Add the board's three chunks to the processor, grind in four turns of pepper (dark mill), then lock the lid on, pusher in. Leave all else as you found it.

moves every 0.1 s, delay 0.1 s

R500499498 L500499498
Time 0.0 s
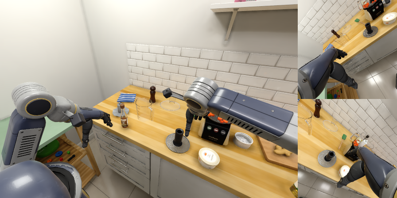C532 R544590347500600500550500587096t515488623i521606624m504606625r487607622l472604602e591543272 L451589333500600500450500413096t515512623i521394624m504394625r487393622l472396602e398600291 E530531

R500497498 L500497498
R500492499e500493501 L500491499e500492501
R501485499e500485501 L501484499e501485500
R501478498e500479500 L501478498e501479500
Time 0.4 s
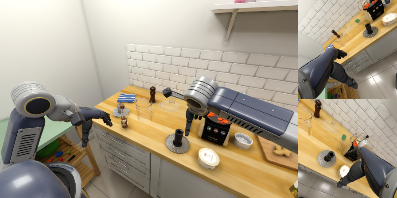C531 R544585346500600500550500587096t515488623i521606624m504606625r487607622l472604602e591539271 L451583332500600500450500413096t515512623i521394624m504394625r487393622l472396602e398596290 E530531

R501474497e499477500 L501474498e499475502
R500472498e499477500 L500473498e500475505
R500476499e499479501 L500476498e501479503
R500478499e499479501 L501478498e501479501
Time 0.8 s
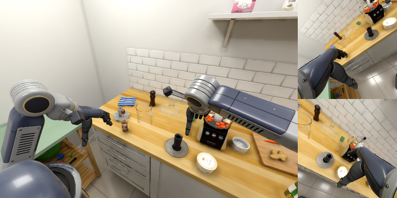C531 R543590342500600500549500587096t515488623i521606624m504606625r487607622l472604602e592545268 L450589327500600500452500412096t515512623i521394624m504394625r487393622l472396602e398602285 E530531

R500477498e500478500 L501477499e501479502
R500478498e500479500 L500478498e500478500
R501479498e500480500 L500479498e500479499
R501480498e500480500 L501479498e499479499
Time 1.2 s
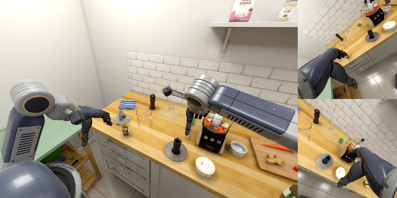C531 R546586342500600500549500587096t515488623i521606624m504606625r487607622l472604602e593541268 L453585328500600500451500413096t515512623i521394624m504394625r487393622l472396602e400597287 E530531

R501483498e500481501 L501482498e501482497
R500489498e500487501 L500489498e501490496
hold
hold
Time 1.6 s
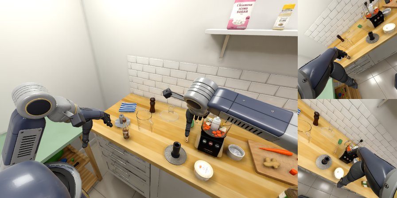C531 R543590343500600500552500585096t515488623i521606624m504606625r487607622l472604602e589543268 L450588332500600500448500415096t515512623i521394624m504394625r487393622l472396602e396600292 E530531

hold
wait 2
R501499498
L501500498
L500502498499499500500
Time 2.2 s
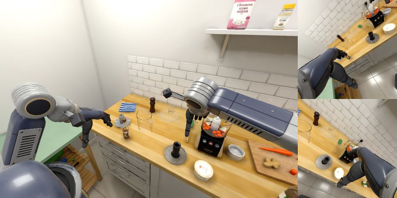C531 R543590343500600500552500585096t515488623i521606624m504606625r487607622l472604602e589543268 L450588332500600500448500415096t515512623i521394624m504394625r487393622l472396602e396600291 E530531

L500505498498499499500
L500508497497499499500
L500510496495498499500e499505493
L500513496494498499500e499505491
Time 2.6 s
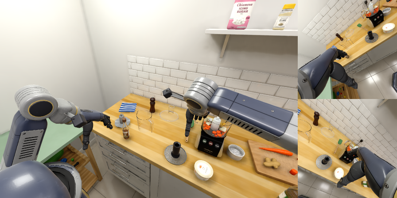C531 R543590343500600500552500585096t515488623i521606624m504606625r487607622l472604602e589543268 L450591332501600496449497414096t515512623i521394624m504394625r487393622l472396602e396601290 E530531

L500515495494498498500e501508490
L500518494493497498500e502510489
L501520493492496498500e503510488
L502522492491496497500e503511487
